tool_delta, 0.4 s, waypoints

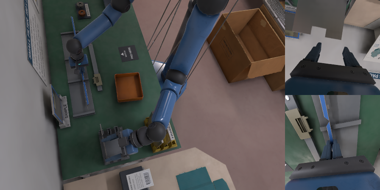R -234 1046 616, 1 100 0, -96 1 -27, 9. L -44 861 138, -83 50 -24, 27 0 -96, 70. Base. Camera 1082, 11 90 41, 99 -12 0

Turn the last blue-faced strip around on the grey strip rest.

R500500505500500500514 L500500500 B500500500
